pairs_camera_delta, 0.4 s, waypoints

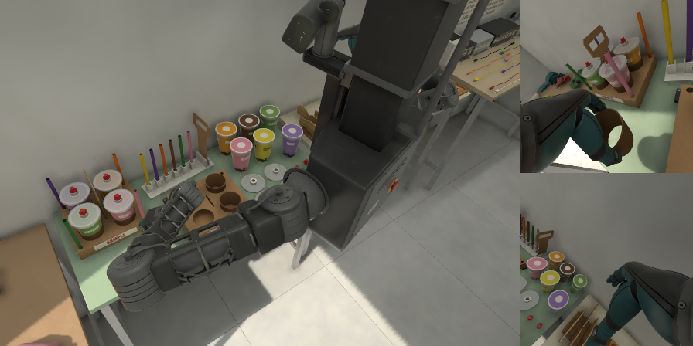R 292 -412 1309, -6 67 74, -75 -52 41, 96, tips 15 -12 123, 21 106 124, 4 106 125, -13 107 122. L -323 185 1207, -6 67 74, 100 6 3, 70, tips 15 -5 125, 24 -90 126, 6 -90 125, -10 -43 56. Base. Camera 1151, 6 -67 -74

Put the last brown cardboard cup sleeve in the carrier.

R: position x=+0 y=+0 z=+1 | L: position x=+80 y=-56 z=+43 rotation rx=-0.1 ry=+0.4 rz=-0.2 grip=-15 thumb thumb_x=-1 thumb_y=-15 thumb_z=-1 index index_x=-1 index_y=+7 index_z=+0 middle middle_x=+0 middle_y=+9 middle_z=-1 ring ring_x=+0 ring_y=+0 ring_z=+1 | base forward=+0 left=+0 turn_left=+0.0
